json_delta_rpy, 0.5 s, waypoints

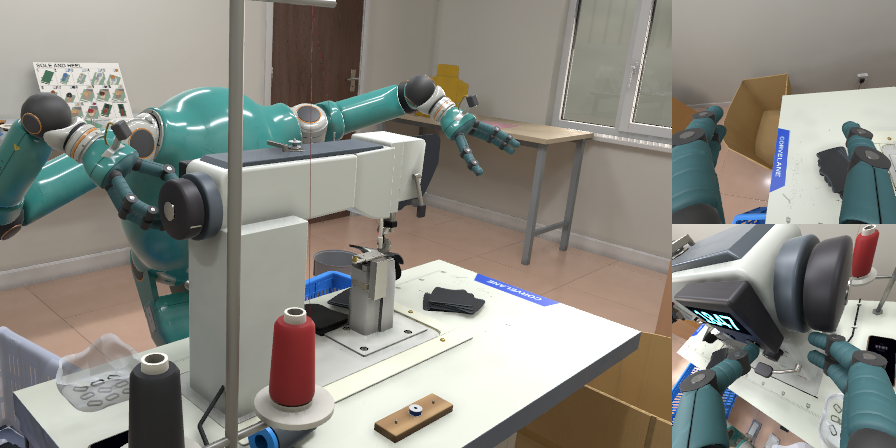R 518 -374 308, 64 55 -53, 48 -83 -28, 53, tips 0 -36 145, 12 34 147, -12 34 146. L 564 393 330, 80 25 -55, 11 -96 -27, 126, tips 0 75 145, 12 -74 147, -12 -74 147. Base. Camera 1417 -832 586, -71 64 -29, 65 76 6

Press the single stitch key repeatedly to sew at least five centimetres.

{"right": {"position": {"x": 3.3, "y": -0.2, "z": -0.3}, "rotation": {"roll": 0.0, "pitch": 0.0, "yaw": -0.2}, "thumb": {"thumb_x": 0.0, "thumb_y": 0.4, "thumb_z": 0.1}, "index": {"index_x": 0.0, "index_y": 0.5, "index_z": 0.0}, "middle": {"middle_x": 0.0, "middle_y": 0.4, "middle_z": 0.0}}, "left": {"position": {"x": 0.4, "y": 0.3, "z": -0.2}, "rotation": {"roll": -0.1, "pitch": 0.2, "yaw": 0.1}}, "base": {"forward": 0.1, "left": 0.0, "turn_left": 0.0}}
